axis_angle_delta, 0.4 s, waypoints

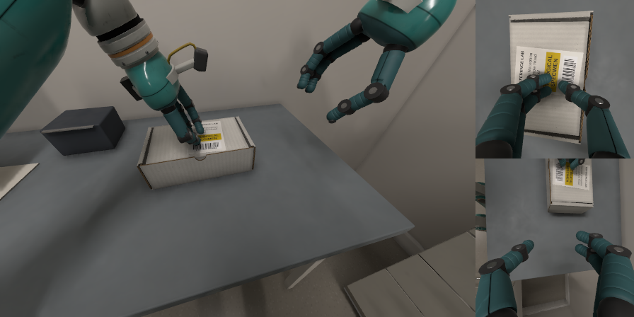R 411 -219 925, 21 42 -88, 97 2 24, 66, tips 0 -42 145, 12 41 147, -12 41 147. L 472 0 847, 15 -31 -94, -99 -1 -15, 10, tips 0 14 146, 12 -13 146, -12 -12 147. Base. Head -14 42. Camera 188 -20 1024, 72 -18 -67, -24 -97 0

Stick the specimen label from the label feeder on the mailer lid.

right position: 0.1 0.0 0.0; rotation: -0.17 -0.54 -0.82 0.5; gripper: 6.6; thumb: 0.0 0.0 0.0; index: 0.0 0.0 0.0; middle: 0.0 0.0 0.0
left position: -1.5 5.8 3.7; rotation: 0.11 0.47 -0.88 0.3; gripper: 6.8; thumb: 0.0 2.9 0.0; index: 0.0 -2.8 0.0; middle: 0.0 -3.0 0.0
base: 0.0 0.0 0.0
head: 0.1 0.0
